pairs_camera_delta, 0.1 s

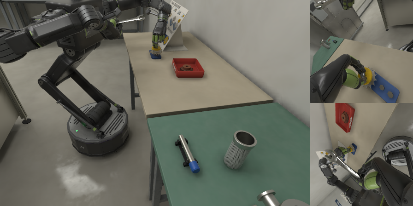R -177 -381 835, 9 -72 69, 28 68 67, 1, tips 16 38 125, 25 54 126, 7 54 125, -10 43 55, -22 42 50. L 9 -368 1114, -5 78 62, 27 -58 76, 12, tips 17 -32 125, 24 -58 126, 6 -60 125, -10 -42 56, -22 -41 51. Base. Camera 1325, 4 -79 -61

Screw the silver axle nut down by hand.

R: position x=+0 y=+0 z=+0 grip=-1 thumb thumb_x=+2 thumb_y=+12 thumb_z=-4 index index_x=-4 index_y=-11 index_z=-4 middle middle_x=-1 middle_y=-5 middle_z=-2 ring ring_x=+0 ring_y=+0 ring_z=+0 little little_x=+0 little_y=+0 little_z=+0 | L: position x=+1 y=+1 z=-1 rotation rx=-1.6 ry=+19.9 rz=+15.6 grip=-12 thumb thumb_x=-3 thumb_y=-13 thumb_z=-4 index index_x=-1 index_y=+7 index_z=-2 middle middle_x=+0 middle_y=+6 middle_z=-3 ring ring_x=-1 ring_y=-1 ring_z=+0 little little_x=+0 little_y=+0 little_z=+0 | base forward=+0 left=+0 turn_left=+0.0
